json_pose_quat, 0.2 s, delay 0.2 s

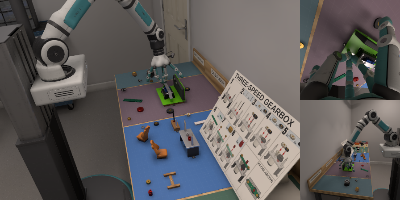R 548 196 61, 5 -18 -98, -38 -91 15, 1, tips 0 -8 145, 101 -33 139, 6 6 146, -7 6 146, -98 -32 140. Base. Camera 313 -1048 709, 10 85 -52, 98 -18 -11
{"arm": {"position": [0.548, 0.196, 0.061], "rotation": [0.086, 0.977, -0.191, 0.040], "gripper": 0.001, "thumb": [0.000, -0.008, 0.145], "index": [0.101, -0.033, 0.139], "middle": [0.006, 0.006, 0.146], "ring": [-0.007, 0.006, 0.146], "little": [-0.098, -0.032, 0.140]}, "base": [0.000, 0.000, 0.000]}

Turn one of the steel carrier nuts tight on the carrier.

{"arm": {"position": [0.549, 0.194, 0.065], "rotation": [0.096, 0.992, 0.075, 0.020], "gripper": 0.012, "thumb": [0.000, -0.015, 0.147], "index": [0.113, -0.036, 0.129], "middle": [0.007, 0.010, 0.146], "ring": [-0.008, 0.011, 0.147], "little": [-0.112, -0.037, 0.129]}}
